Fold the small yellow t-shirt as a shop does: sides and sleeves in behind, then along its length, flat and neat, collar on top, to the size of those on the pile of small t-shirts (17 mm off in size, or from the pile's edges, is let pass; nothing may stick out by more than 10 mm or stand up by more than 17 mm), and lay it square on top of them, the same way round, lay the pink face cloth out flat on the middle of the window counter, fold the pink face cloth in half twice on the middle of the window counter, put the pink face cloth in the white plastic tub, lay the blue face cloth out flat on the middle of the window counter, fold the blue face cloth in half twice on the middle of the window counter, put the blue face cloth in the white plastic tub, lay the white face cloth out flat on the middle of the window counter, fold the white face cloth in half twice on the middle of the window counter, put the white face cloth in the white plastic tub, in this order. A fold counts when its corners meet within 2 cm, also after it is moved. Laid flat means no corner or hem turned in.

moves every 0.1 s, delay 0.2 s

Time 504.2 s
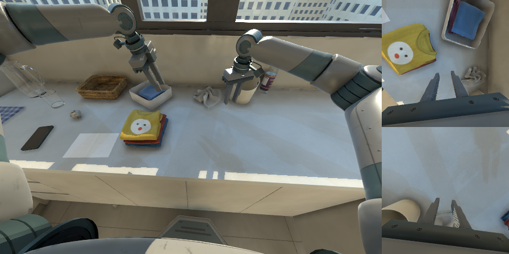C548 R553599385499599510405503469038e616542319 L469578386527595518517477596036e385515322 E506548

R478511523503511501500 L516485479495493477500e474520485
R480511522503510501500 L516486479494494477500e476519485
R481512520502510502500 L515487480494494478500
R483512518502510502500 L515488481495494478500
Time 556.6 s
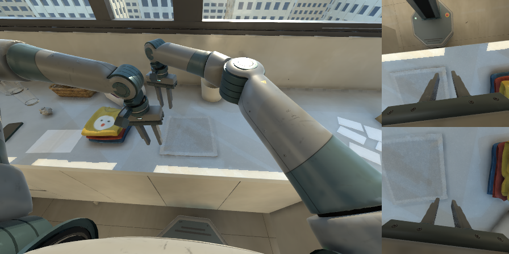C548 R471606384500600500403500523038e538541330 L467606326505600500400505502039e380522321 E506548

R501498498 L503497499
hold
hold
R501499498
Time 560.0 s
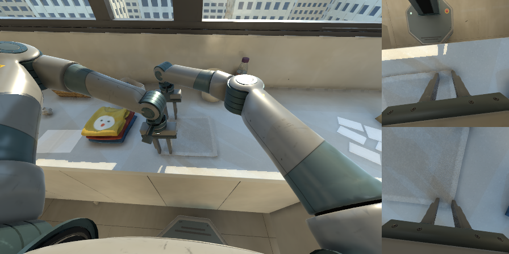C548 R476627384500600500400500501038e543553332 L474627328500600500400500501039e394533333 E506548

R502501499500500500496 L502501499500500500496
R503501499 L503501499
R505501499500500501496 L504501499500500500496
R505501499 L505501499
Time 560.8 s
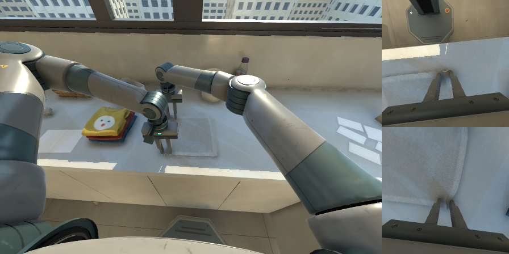C548 R477627384500600500400500501027e545554333 L475627328500600500400500502027e395533334 E506548

R506501499500500500496 L505501499500500500496
R506501498 L505501499
R506501498500500500496 L505501499500500500496
R506501499 L505501499
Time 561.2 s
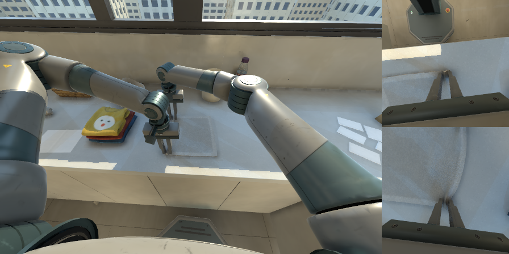C548 R478627384500600500400500501019e547554333 L476627328500600500400500502019e397533334 E506548

R506501499499500500496 L505501499500500500496
L505501499
R504501498500500500497 L504501499500500500497
hold
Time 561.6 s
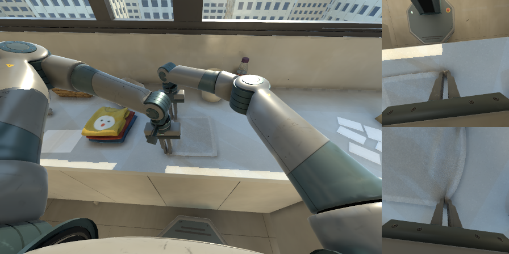C548 R480627384500600500400500501012e548554333 L478627328500600500400500502011e398533335 E506548

R503501499500500500497 L502501499500500500497
hold
hold
hold
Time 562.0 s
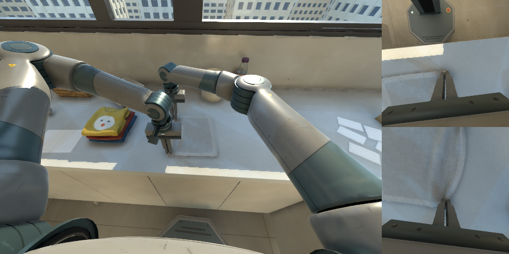C548 R480627384500600500400500501005e549554333 L478627328500600500400500502005e399533335 E506548

R503498499500500500497 L503497499
R505494499 L504493499
R506490499 L506489499500500501500
R507487498500500501500e507491501 L507486499
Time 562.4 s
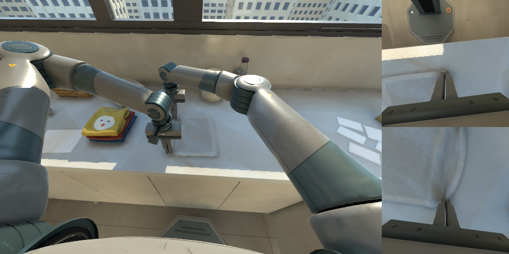C548 R480627384500600500400500501004e549554333 L479627328500600500400500502005e399533336 E506548

R508485498 L509485499
R509484499500500501505 L510484499500500501500
R510484499500500501500 L511483499
R511484499500500502505 L512483499500500502500
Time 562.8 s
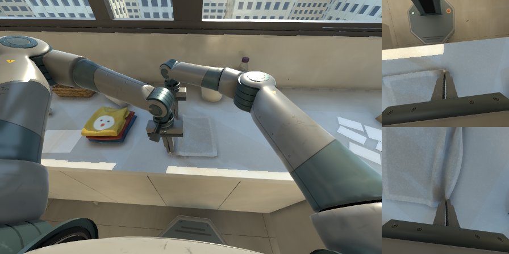C548 R482624384499600500400499501004e552551333 L481623327500600500400499502005e401530336 E506548

R512483499 L513482499e517485503
R514482499500501503500 L515481499500500503500
R516482499 L517481499
R517483499499500503500 L518482499500500503500
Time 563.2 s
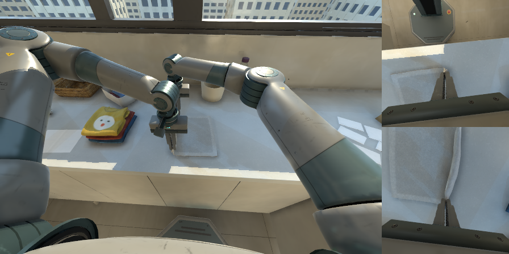C548 R486618384498600500400498501005e557548334 L484618327498600500400498502005e405526336 E506548

R518485499499500503500 L520483500500500503500
R519487499499500504500 L521485500500500504500
R521489499500500505500 L523488499500500505500
R523491499500500507500 L524490499500500507500
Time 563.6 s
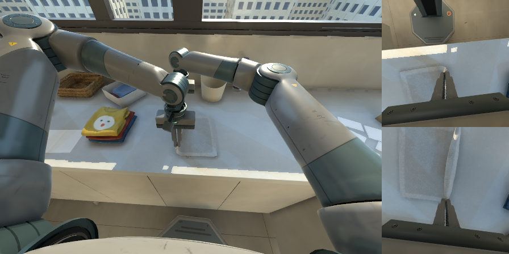C548 R491613384495600500400495501005e563546334 L490612328495600500400495502005e413520338 E506548

R524493499500500509500 L525493499500500508500
R524496499500500509500 L526495499500500509500
R523500499500500509500 L525499499500500509500
R521504499499500509500e533512495 L524504500500500509500
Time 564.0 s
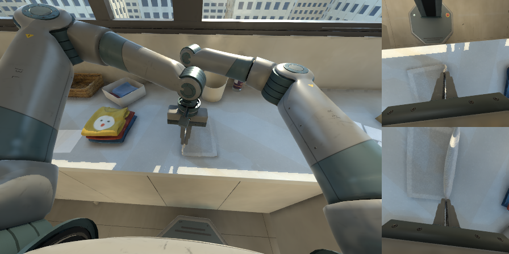C548 R498610384488599500401488501005e574546333 L497608328488599500401488502005e426517340 E506548

R520508499499500509500e531512494 L522509499500500508500
R519511499499500509500 L521512500500500508500
R518512499500500509500 L520513499500500508500
R516511500500500509500 L519513500500500508500
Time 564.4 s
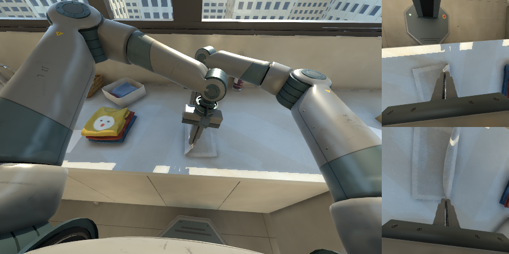C548 R505611384477597499403477502004e586549331 L505609328477597499403477502004e441517341 E506548

R515510499500500508500 L518513499501500508500
R514511499500500508500 L516513499501500508500e540509498
R513511499500500507500 L515513499501500507500
R512511499500500507500 L514512499500500507500
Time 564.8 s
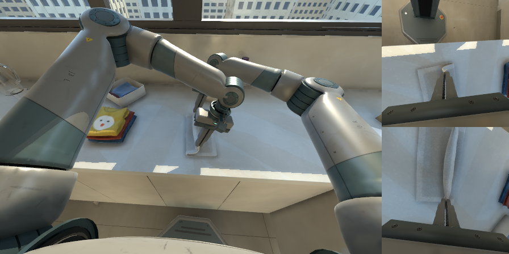C548 R511615384468595499405468502004e596555328 L512613328468595499405468502004e455520342 E506548

R511510500500500506500 L513512499500500506500
R510510500500500506500 L512512499500500506500
R510509500500500505500 L511511500500500505500
R509509499500500505500 L509510500500500504500
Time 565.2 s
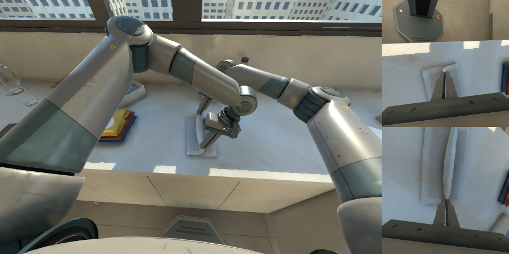C548 R515619384460592499408460502004e603560325 L517618328460592499408460501004e467523341 E506548

R507508499500500504500 L508510500500500504500
R506507499500500504500 L507509499
L504506499500500502500
R502502499
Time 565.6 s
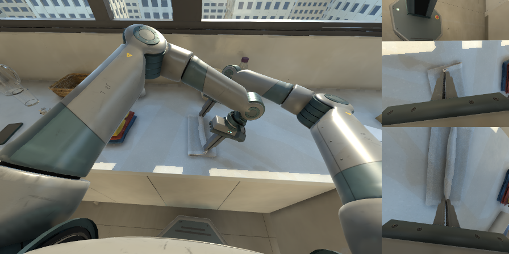C548 R518623384455589499411455501004e607565323 L521622328455589499411455501004e474527340 E506548

hold
hold
R499499499 L499499499
hold
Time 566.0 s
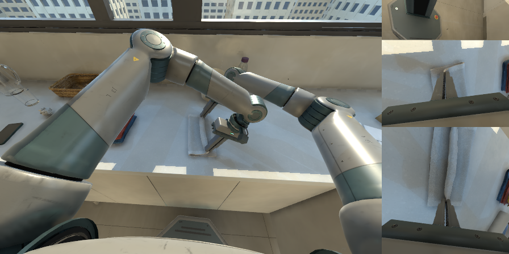C548 R520624384453588499412453501004e608566322 L522624328453588499412453501004e477529339 E506548

hold
hold
L498499499
L497500499
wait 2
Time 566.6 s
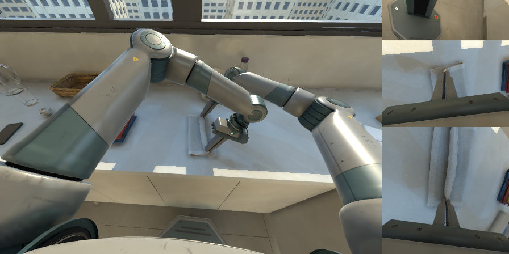C548 R520624384453588499412453501004e608566322 L522624328453588499412453501004e477529339 E506548

hold
R500498499500500496510 L500498499500500497510
R502498499500500492515 L502498499500500493515
R503497499501500489500 L503497500500500489500
R504497499501500488510 L505497500500500488510
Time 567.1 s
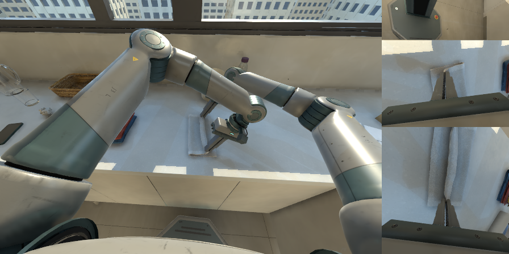C548 R520624384453588499412453502012e608566322 L522624328454589499411454501004e476529339 E506548

R506497499501500488500 L506497500500500488500
R509498499500500488500 L509498499501500488500
R512499499500500489500 L512499499501500489500
R514499500500500490500 L514500499500500490500
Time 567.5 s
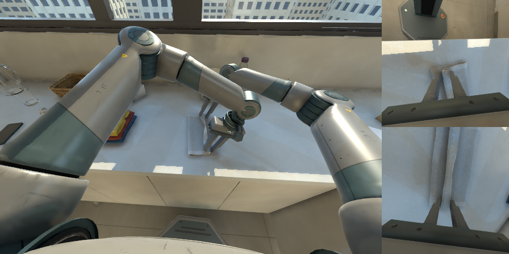C548 R522623384465594499406465501029e605561324 L523623328465594499406465502029e469528341 E506548

R518500500500500490500 L518500500500500491500
R521501500500500491500 L521501500500500491500e499504501
R523501500500500491500 L523502500501500491500
R523501500501500491500 L522502499500500491500
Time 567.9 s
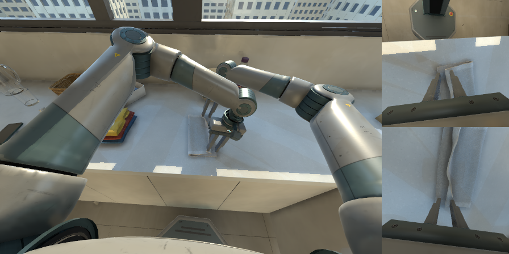C548 R526623385477597499403477501029e603557326 L528623328477597499403477501029e465528342 E506548

R520501499501500491500 L519501499500500490500
R515500499501500491500 L514499500500500491500
R509495499500500492500e491490504 L509496500501500492500
R504490499500500494500e490487505 L505490499501500494500
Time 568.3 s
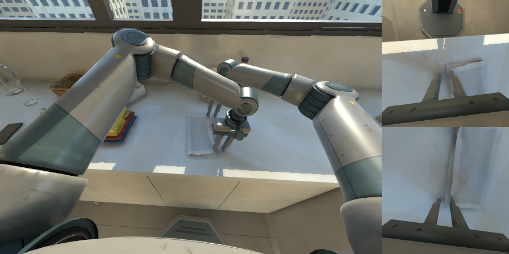C548 R534624385487599500401487501029e603555326 L536624328487599499401487501029e465529342 E506548

R502482499500500495500 L502482499500500495500
R501475499500500495500 L501475499500500496500
R500466499500500496500 L500467500500500496500
R499465499500500496500 L500466499500500496500
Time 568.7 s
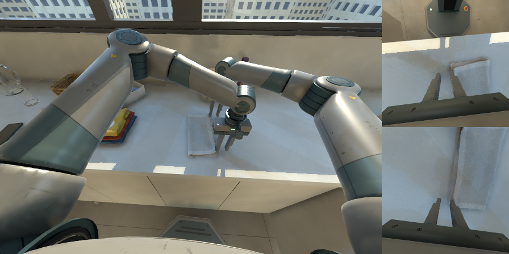C548 R537622385495600500400495501029e602551326 L538621328495600500400495502029e462528343 E506548

R500474499 L499474499e491485498
Le496492499
R500495499 L500495499
hold
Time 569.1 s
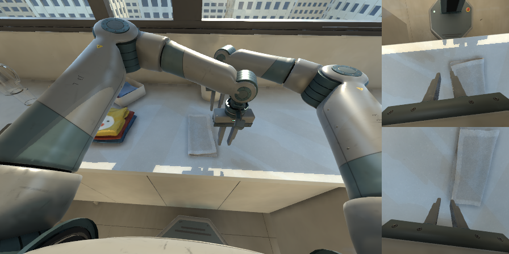C548 R537611385499600500400499501029e600544327 L539611329500600500400500501029e458523342 E506548

hold
hold
R500498498501497500500 L493498499501503499500
R502497498501493500500 L488498499501507499503
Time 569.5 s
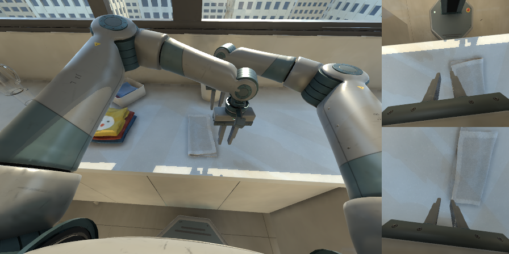C548 R537610385500600499400500501029e599543327 L539610329500600500400500501029e458522342 E506548

R503496498501490501500 L483498499501510499500
R504496498500489501503 L481498499500512499500
R504497497500488501500 L479498500500514499500
R504497496501486501500 L478498500501515499500
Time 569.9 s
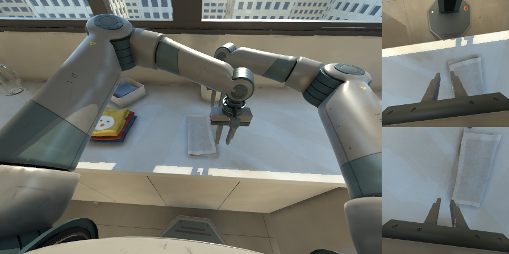C548 R538610385499600500400499495029e601543327 L536610329501600500400501508032e454522342 E506548

R504497494501485501500 L476498500501516499500
R504496494501484501500 L475498499501516499503
R504496493501484501500 L475498499501517499500
R503497492501482501503 L475498499501519499500
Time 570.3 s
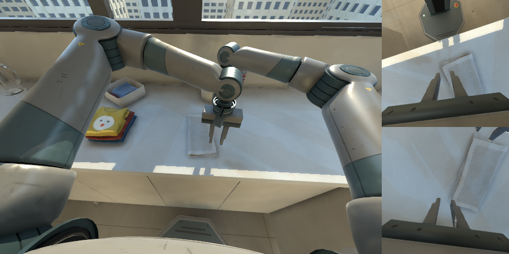C548 R539609384498600501402498479032e603544325 L529610329502600501403502524032e446522343 E506548

R503497490501482501500 L474499499501520499500
R503498489501481502500 L474499499501520499500
R502498488500480502500e509500496 L475499500501521499500e470504498
R501498488500479502503 L477499500501522498503e471504497
